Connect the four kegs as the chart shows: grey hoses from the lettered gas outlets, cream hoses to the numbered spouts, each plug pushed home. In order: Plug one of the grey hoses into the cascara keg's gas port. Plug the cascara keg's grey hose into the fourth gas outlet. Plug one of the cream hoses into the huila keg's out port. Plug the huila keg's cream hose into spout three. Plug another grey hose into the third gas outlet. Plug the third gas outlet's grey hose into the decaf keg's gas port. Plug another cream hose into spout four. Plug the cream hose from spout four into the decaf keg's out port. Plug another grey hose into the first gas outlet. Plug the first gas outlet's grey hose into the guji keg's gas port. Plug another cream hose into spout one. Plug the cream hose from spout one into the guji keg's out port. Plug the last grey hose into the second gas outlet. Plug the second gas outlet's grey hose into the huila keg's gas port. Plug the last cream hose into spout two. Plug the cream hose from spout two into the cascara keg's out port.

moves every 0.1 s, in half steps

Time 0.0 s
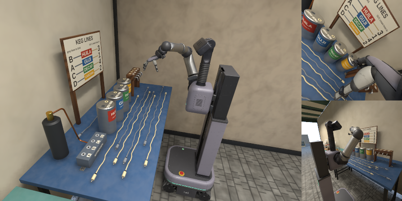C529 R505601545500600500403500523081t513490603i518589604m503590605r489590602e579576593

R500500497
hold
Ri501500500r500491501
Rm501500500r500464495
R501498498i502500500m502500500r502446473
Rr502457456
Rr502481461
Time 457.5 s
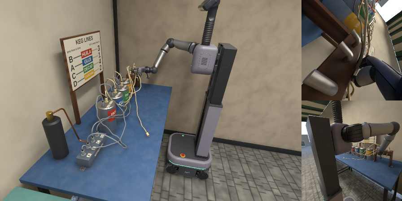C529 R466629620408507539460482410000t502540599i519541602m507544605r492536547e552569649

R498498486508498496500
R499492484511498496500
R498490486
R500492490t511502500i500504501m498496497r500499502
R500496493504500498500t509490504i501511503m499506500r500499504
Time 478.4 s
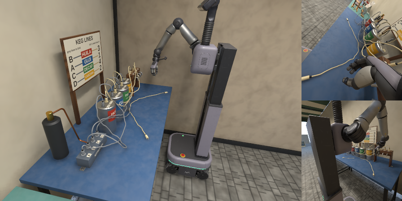C529 R520634619521597510446520418019t513523604i520555606m505555605r492534555e560526627

R502448534479412504500e502510530
R502446534479414504500
R500448533478414503500
R498446532479414501500
R498448532480416503500
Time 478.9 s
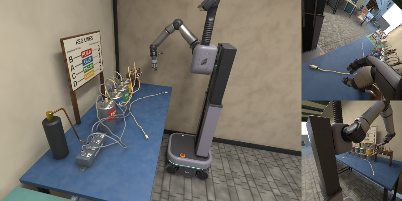C529 R519624626513599506500506400019t513523604i520555606m505555605r492534555e560528633

R500452530482422504500
R499460524485436503500e490516510
R499470517489452501500
R500482510
R500490503497486500500
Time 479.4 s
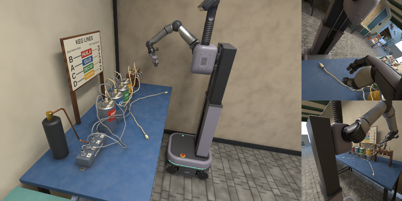C529 R519617631509600501540497409019t513523604i520555606m505555605r492534555e559531635

hold
R501498498500498500500
hold
hold
B499500500
B491503500
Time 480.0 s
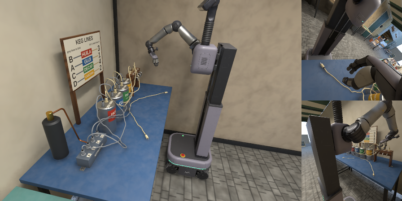C529 R519617631509600501543497410019t513523604i520555606m505555605r492534555e559531635

B477507499
B462512499
B452515499
B448517499
B451516499
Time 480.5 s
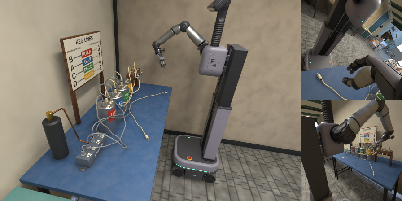C529 R537617621509600501542497409019t513523604i520555606m505555605r492534555e577531625

B460512499
B474508499
hold
hold
hold
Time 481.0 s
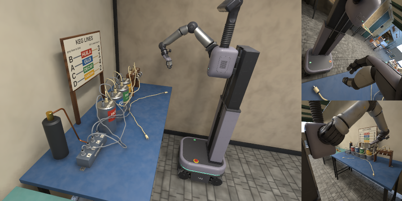C529 R548617616509600501542497409019t513523604i520555606m505555605r492534555e588531620

hold
hold
hold
hold
hold
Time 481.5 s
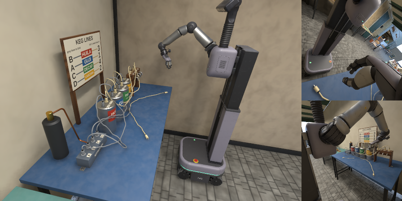C529 R548617616509600501542497409019t513523604i520555606m505555605r492534555e587531620

R498514499
R500532500500502500500
R500564500500506500500
R499592502500508500500
R498618503500510500500
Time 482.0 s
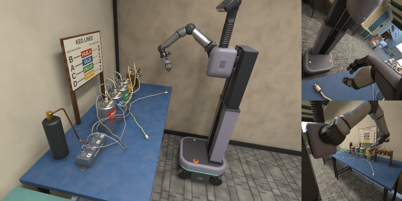C529 R547625616510600500540496409019t513523604i520555606m505555605r492534555e585535621

R496634505500510500500e459584514
R496642505502512501500
R496644505502510501500
R498640503502510501500
R499630504500510503500
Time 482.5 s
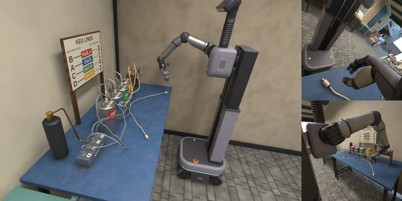C529 R546651617510599500534496406019t513523604i520555606m505555605r492534555e577554624

R499606504500508503500
R500578503500506503500
R500546500500504500500
hold
hold
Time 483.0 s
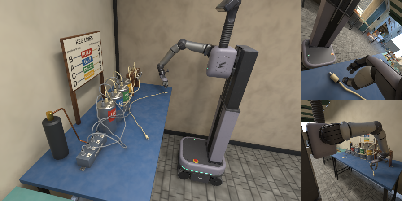C529 R546667618510600499530496405019t513523604i520555606m505555605r492534555e575567626

hold
hold
R501510498
R503526500
R503546500
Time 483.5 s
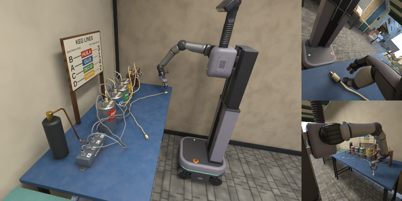C529 R546669618510600499530496405019t513523604i520555606m505555605r492534555e575568626

R504562498
R504564498502502501500
R502558497
R501546498
R501534498
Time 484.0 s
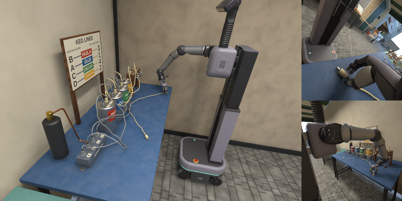C529 R546680618510600499529497404019t513523604i520555606m505555605r492534555e575579625

R501524498
R501516498
R501510498
hold
Rm500501500
hold
Rt499500500
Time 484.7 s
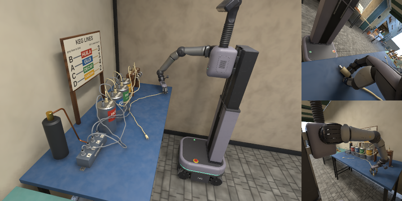C529 R546682619509600500529497404019t513524604i520555606m505555605r492534555e575582625

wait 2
R502502497
R502498497t499503501i500495500m500497501
Ri500494500m500496501
Rt500505500i500494500m500495500
Rt500507499i500493499m500494499
Rt500503499i500499499m500494499
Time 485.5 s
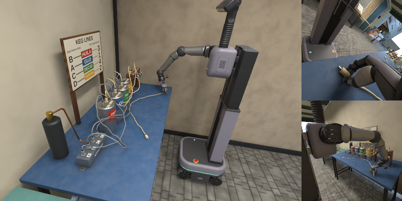C529 R546682618509600500529497404013t513525605i520550606m505550605r492534555e575581625

Rm500495500
Rm500498500
Rt500509498i499494499m500499499r500500499
Rt501515496i499491498m500497498r500500498
Rt501519494i498490497m499494497r500500497
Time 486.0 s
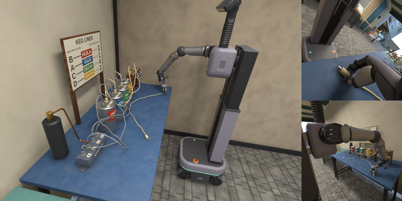C529 R546682618509600500529497404010t513526605i520549606m506548605r492534555e575582625

hold
Rt502518494r500500498
Rr500500498
Rr500500498
hold
Rr500500498
hold
R501498498
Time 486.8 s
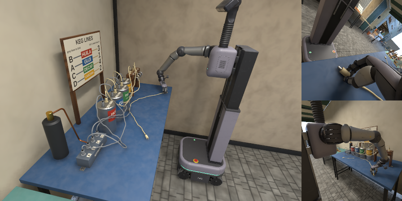C529 R546682618509600500529497404009t512527605i520549606m505547605r492534549e575582625

R501494498r500501498
R500486497e496486495
R499470494500500503500
R495452486500502507500
R491430473501506516500r500501499
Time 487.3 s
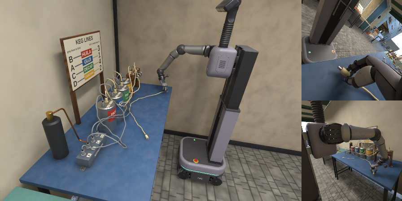C529 R546678618507600500529497404009t512527605i520549606m505547605r492535548e575578625

R483410459500508523500
R477392445501512531500
R473382434502512537500
R472378428502514540500e541368506
R472378425501514541500e548380504
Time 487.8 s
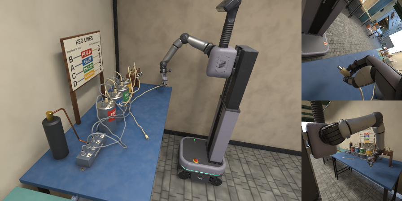C529 R540657607486599502521505402009t512527605i520549606m505547605r492536547e579554627

R472380428501514541500
R474388432501514538500
R478408443501512531500
R483430457500508523500
R491456473
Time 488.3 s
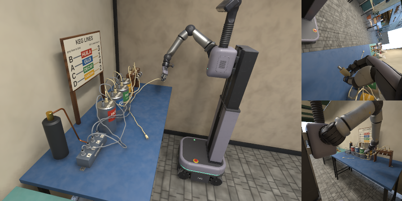C529 R534639596464593505511510401009t512527605i520549606m505548605r492536547e588537628

R494478485500502507500
hold
R500496497
hold
hold
R494494501503506502500
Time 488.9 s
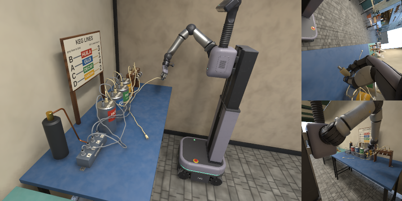C529 R533637595463593505510509401009t512527605i520549606m505548605r492536547e589536628

R486488505507514508500
R471478511512528514500
R458470518517540521500
R446462524520550523500
R441458528522556527500
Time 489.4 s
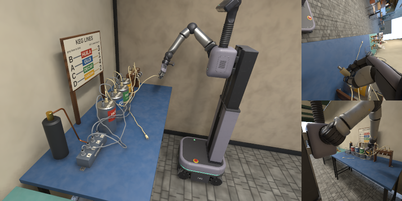C529 R528633599457588519491517402009t512527605i520549606m505548605r492536547e591533627

R437456530524558528500
R435456528525560529500
R435454528525560529500e490486467
R434454530525560529500
R434454530525560529500
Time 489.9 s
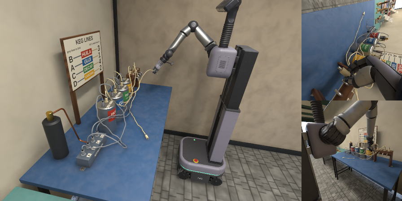C529 R515624606456575550451527417009t512527605i520549606m505548605r492536547e590529621

R433456532525560529500
R430456529525560529500
R430456529524560531500e461512420
R430456529524560531500e458524420
R430454529524560531500e457534424
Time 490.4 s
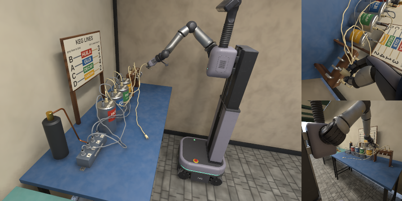C529 R502616614470557577418526449009t511527604i520549606m505548606r492536547e583530608

R430454529525558529500e455546430
R431456528524554528500e455556437
R435460523519538527500
R438464518516516525500
R441470511511486521500
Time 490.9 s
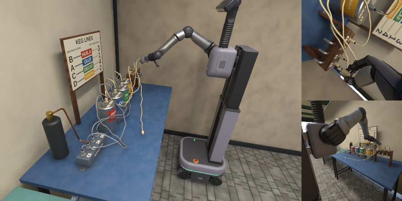C529 R489608620488541591403515480009t511527604i520549606m505548606r492536547e575539597

R446474504507462518500
R448480498503444515500
R451482498500436513500
R452486496501430511500
R452486496500430510500
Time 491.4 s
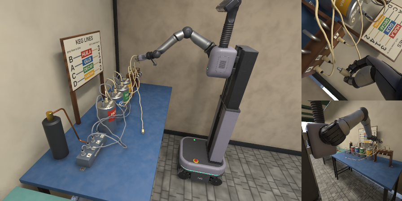C529 R478603621455535582413506451009t511527604i520549606m505548605r492536547e576539603

R451488495500428510500
R451486495500428510500
R454486497501434511500
R458486498501440511500
R466486499503448510500
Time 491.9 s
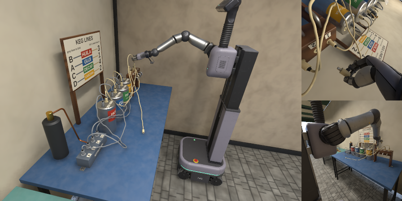C529 R467601618421531553444501417009t511527604i520549606m505548605r492536547e579551625

R472488506501460508500
R484490521502476507500
R493492525
hold
hold
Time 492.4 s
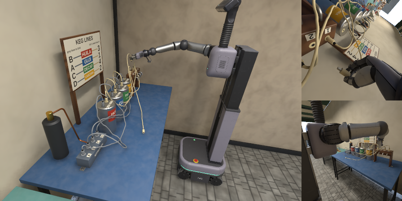C529 R462600619412528539459500409009t511527604i520549606m505548605r492536547e581569635

hold
hold
R501498498
R501496498
Re501500498
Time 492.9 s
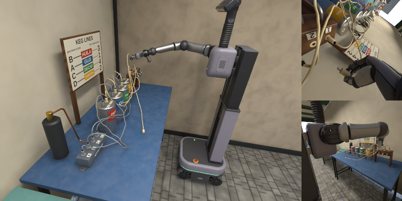C529 R462600620412527539460500409009t511527604i520549606m505548605r492536547e581570635

Re503502500
Re501504498
Re501506498
R502496497e501508498
Re502510497
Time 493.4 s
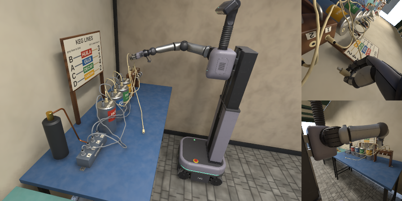C529 R462600620412527539460500409009t511527604i520549606m505548605r492536547e582571635

Re504516495
Re504518495
Re504520495
Re504522495
Re504524495
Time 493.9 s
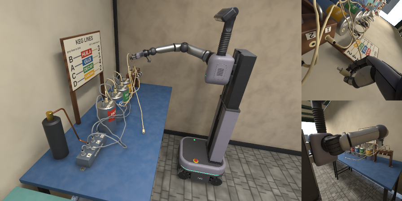C529 R462599620412527539460500408009t511527604i520549606m505548605r492536547e582575635

Re502524494
R501498498e502522494
Re502518494
hold
hold
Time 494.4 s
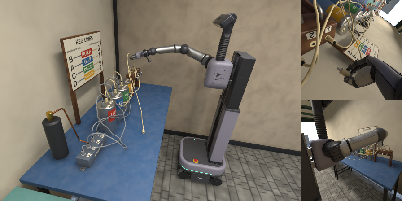C529 R462600620412527539460500409009t511527604i520549606m505548605r492536547e583579634

hold
hold
R502504497
R504522495497500508500
R508546493492500517500
R512572491488502529500
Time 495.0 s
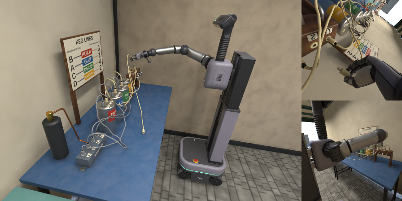C529 R463602619411525538460497408009t511527604i520549606m505548605r492536547e583581635

R515588491485502536500
R513590493485502536500e512632527
R512580497487502530500e509622515
R510560497491502521500e509588505
R508544496e507554500
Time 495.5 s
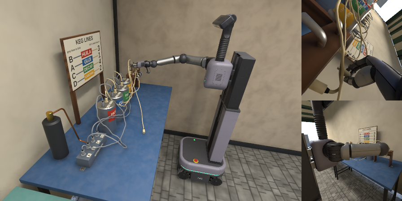C529 R464618618408510538461482410009t511527604i520549606m505548605r492536547e585603639

R505530496
R504522498
R502516497
hold
hold
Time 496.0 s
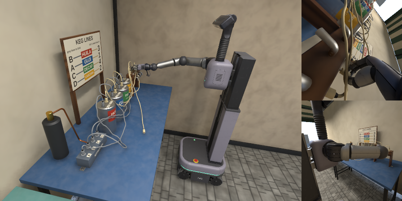C529 R465622618408508538461480410009t510527604i520549606m505548605r492536547e585607639

hold
hold
R500500497
R500502497
R500504497
R500506497
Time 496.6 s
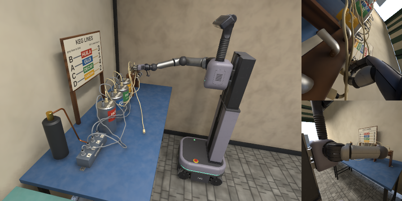C529 R465623618408508538461480410009t510527604i520549606m505548606r492536547e585607639

R500508497
R501510496
R502510497
R502510497
R501508498
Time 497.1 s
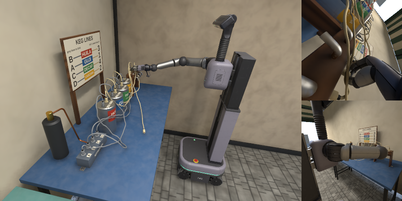C529 R465624618408508538461480410009t509528604i520549606m505549606r492536547e585607639

hold
hold
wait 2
R501510498
R501514498
hold
